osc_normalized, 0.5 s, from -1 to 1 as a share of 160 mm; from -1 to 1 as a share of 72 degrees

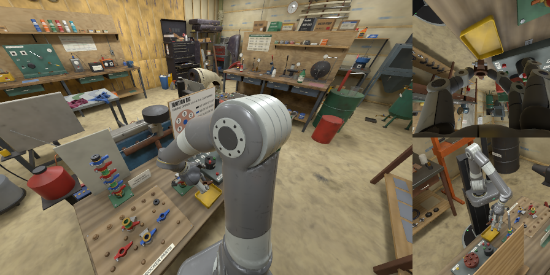R 423 -50 145, -3 -53 -85, 100 -9 3, 27, tips 0 -28 176, 30 95 177, 0 22 178, -30 95 177. Camera 19 121 770, 73 -33 -60, -41 -91 0

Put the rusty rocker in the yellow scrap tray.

[0.007, -0.113, -0.418, -0.002, -0.001, -0.063, 0.85, 0.000, 0.000, 0.000, 0.000, 0.000, 0.000, 0.000, 0.000, 0.000, 0.000, 0.000, 0.000]
